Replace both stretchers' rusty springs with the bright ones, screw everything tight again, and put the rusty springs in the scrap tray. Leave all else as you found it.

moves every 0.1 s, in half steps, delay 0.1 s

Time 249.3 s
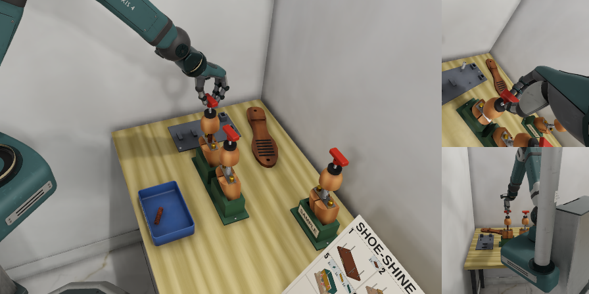C544 R504657465502600498578500562016t515530624i522561625m504561626e431544407

R502492499509516506500
R502484496510518508500
R501480497505510504500
R500486500503504501500
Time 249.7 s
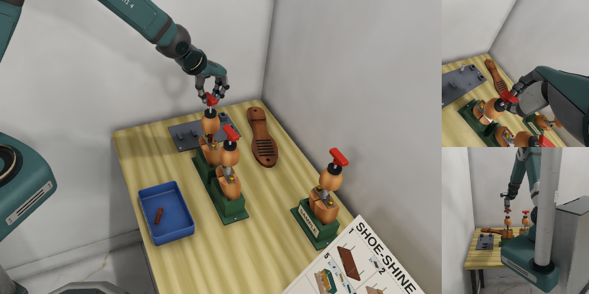C544 R504655464499600501583500556016t515530624i522561625m504560626e430544406

hold
hold
R500484500
R494472499
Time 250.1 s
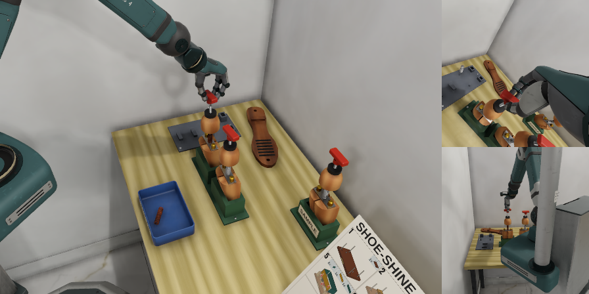C544 R504654465499600502583500556016t515530624i522561625m504560626e429543406

R479482497500498500500
R463506497500496500500
R447536498500492500500
R436560495500490500500t499510497i499495499
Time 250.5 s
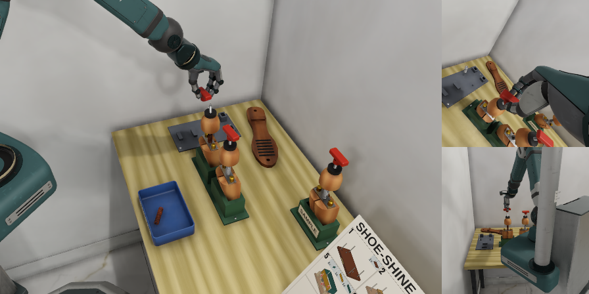C544 R498652464499600502582500557016t515530624i522561625m504560626e426541404

R433582495500492500500
R436598495500492500500
R446608496500492500500
R454612498500494500500
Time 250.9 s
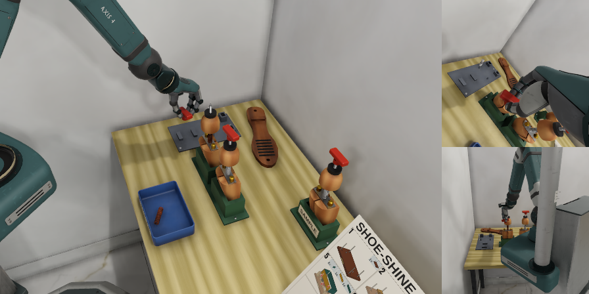C544 R485671462499600502578500563016t514530624i521561625m504561626e428543409

R460614497500496500500
R462616496500496500500
R463616497500496500500
R465614496501496502500
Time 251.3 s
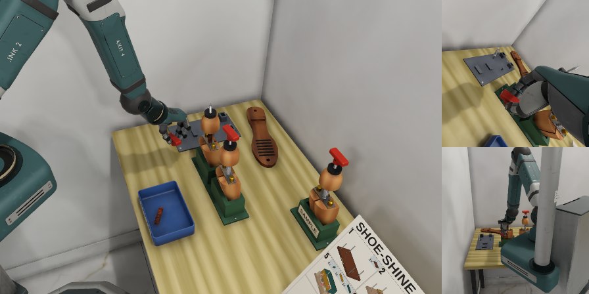C544 R476696461499600502576500565016t514531624i521561625m504561626e439556421

R466608495500496500500
R472598496500496500500
R480578498
R489560497
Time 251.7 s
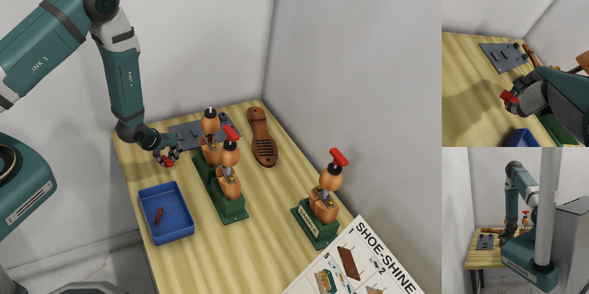C544 R470718461498600502574500568016t514531624i521561625m504561626e447575433

R496540500500500500500
R498526501
R500514500
hold
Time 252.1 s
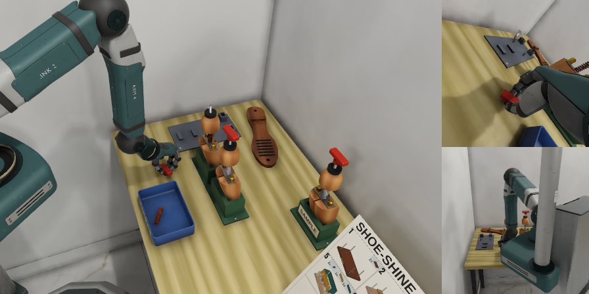C544 R469726461498600502574500568016t514531624i521561625m504561626e450585436

hold
hold
Rt501507498i500496499
Rt500502500i500499500m500499500
Rt500499500i500501500m500501500
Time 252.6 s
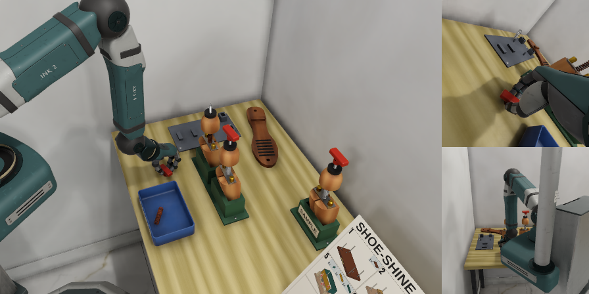C544 R469726460498600502574500568016t514530624i521561625m504561626e450586436

Rt500497500i500503500m500503500
Rt500495500i500505500m500505500
Rt501486500i500514500m500515499
Rt501490500i500512500m500513499
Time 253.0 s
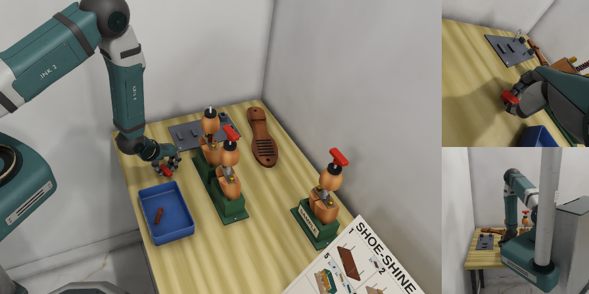C544 R469726460498600502574500568022t514527624i521564625m504564626e450586436

hold
Rm500502500
hold
hold
hold
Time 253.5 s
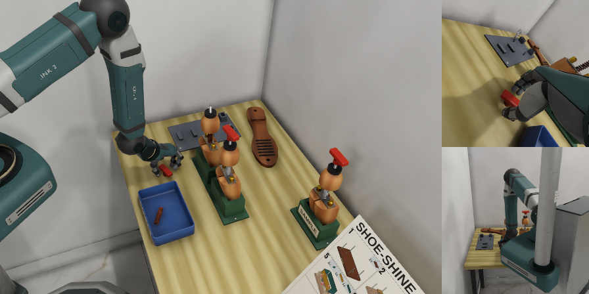C544 R469726460498600502574500568044t515517624i521576625m504576625e450586436

R500496500
R500480500
R503458501502504503500
R510434501508526516500
R517416501515552531500
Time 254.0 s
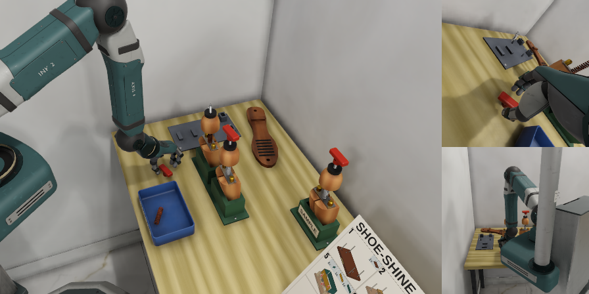C544 R469722461497600502574500567044t515517624i521576625m504576625e449581435

R524412501521572541500
R529416501524586546500
R532418499522592547500
R534416498521594546500
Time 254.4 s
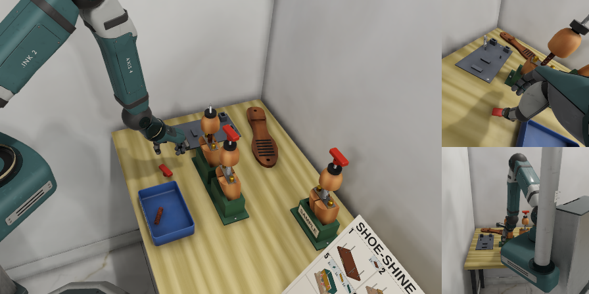C544 R473704462476594524595518525044t515517624i521576625m504576625e444564425

R534418498520596544500
R534420498517598542500
R537420498514600541500
R537420498512600538500
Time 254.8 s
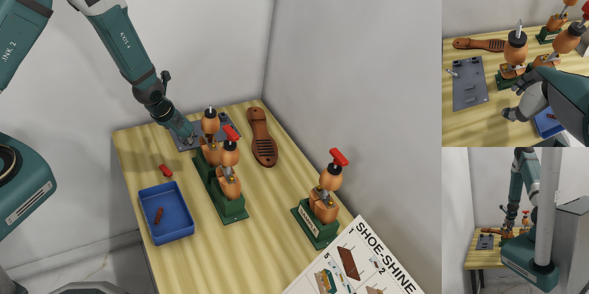C544 R480686463476579556579549465044t515517624i521576625m504576625e437552416

R538420497510600534500
R539420499506602532500
R543424501503602531500
R548430505499600529500
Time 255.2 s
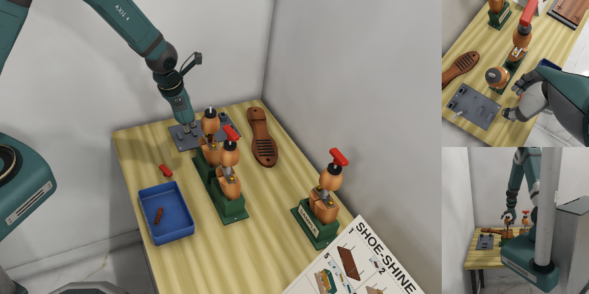C544 R489668463505572570521568429044t515517624i521576625m504576625e431545410

R551444510496588524500
R553462514493574519500
R549486514492556514500
R541506512495542510500
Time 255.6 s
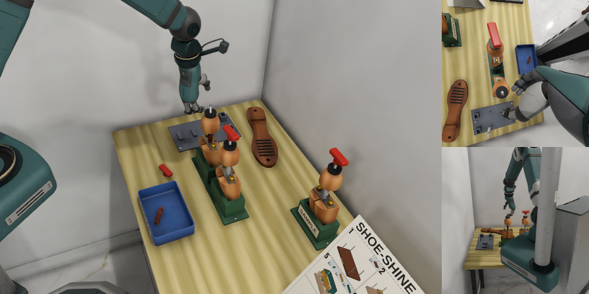C544 R500656464534577554462564433044t515517624i521576625m504576625e433547411

R521524508496522505500
R507532503498508501500
R500522500
hold
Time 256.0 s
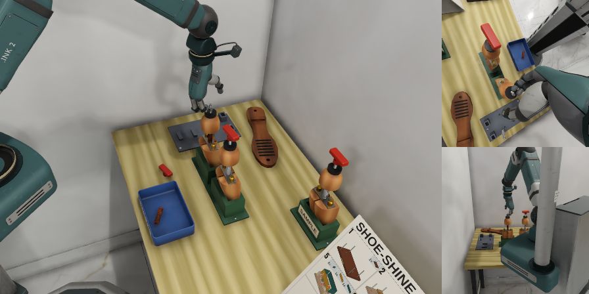C544 R506659466540580544446560440044t515517624i521576625m504576625e439553416

hold
hold
R501508502
R501518502
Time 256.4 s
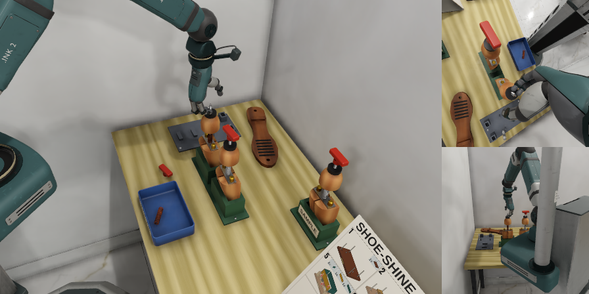C544 R506661466540580545446560440044t515517624i521576625m504576625e439553416

R500522500500498500500
R499522498500492500500
R501520502500470500500i500504501m500504501
R502516503500444500500i500507501m500507502
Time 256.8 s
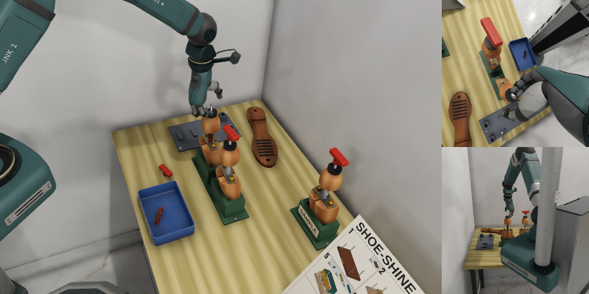C544 R506663465538580547450560438038t515517624i521570624m504570623e440554416

R503514505500418500500i500509502m500510503
R503514505500398500500i500511502m500511503
R501514506500388500500i500512502m500512503
R499516506500384500500i500513502m501513503
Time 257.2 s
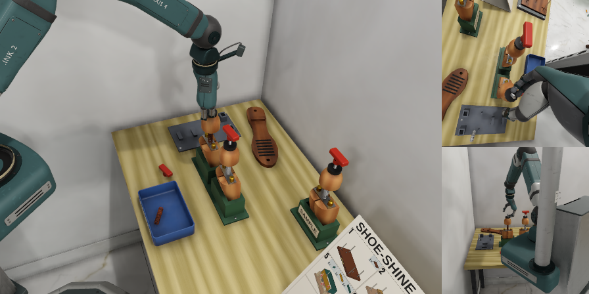C544 R505663466503580560496560420038t515517624i521570624m504570624e441555415

R499516506500384500500i501514502m501514503
R497516507500384500500m501515503
R496518505500382500500i500515501m500515503
R495520503500382500500i500515501m500515503
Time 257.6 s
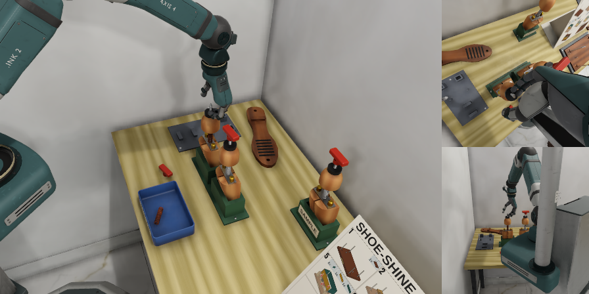C544 R503662466457580542558560445041t515517624i521572625m505573624e444557415

R493520504498382501500i500515501m500515503
R492520503498382501500i500515501m500515503
R492520503498382501500i500516501m500516503
R491522501497384502500
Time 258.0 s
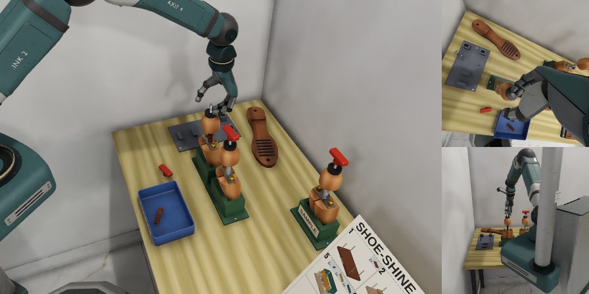C544 R502662465441581495580559508042t515517624i521574625m504574625e447560417

R492522498497384502500i501516500
R492522495495382503500i501516500m500516502
R492522495495382503500i501516500
R494522494495384503500
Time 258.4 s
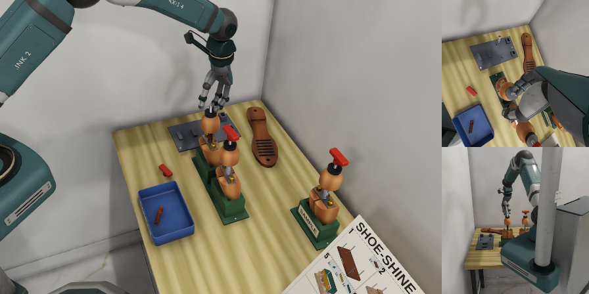C544 R503662463467581452548558566044t515517624i521576625m504576625e447562420

R496524493495384503500
R497524495495382503500
R499524494495382503500
R500524493493382504500i501515501
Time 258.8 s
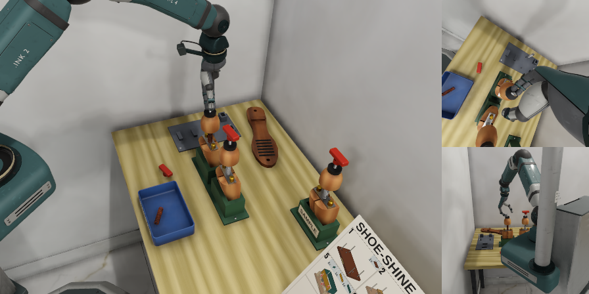C544 R504662463516581443483559579044t515517624i521576625m504576625e445562421

R502524492495382503500
R503524493495382503500
R503524493495382503500
R506524494497384502500m499514502
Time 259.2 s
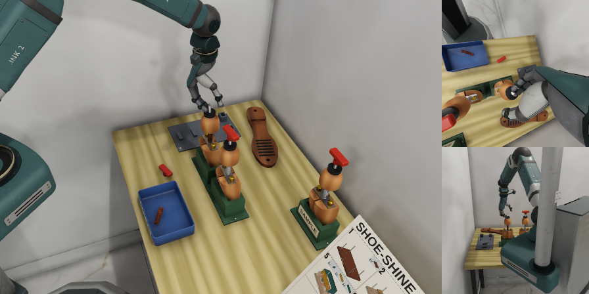C544 R505662463554580473430561537044t515517624i521576625m504576625e442559421

R506524494498388501500i500516500
R505524497498394501500
R507520500498416501500
R508516502498442501500
